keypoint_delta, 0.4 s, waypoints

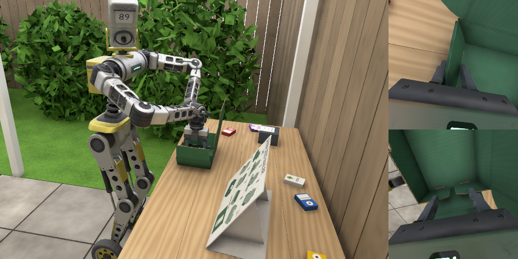R 38 662 1282, 1 100 0, 98 -1 -19, 72. L 89 713 1505, 45 89 -9, -20 0 -98, 34. Base. Camera 749, 2 39 92, 100 -5 0

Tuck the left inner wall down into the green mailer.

R502510498492499502501502500 L504507508504500527493500473 B500500500
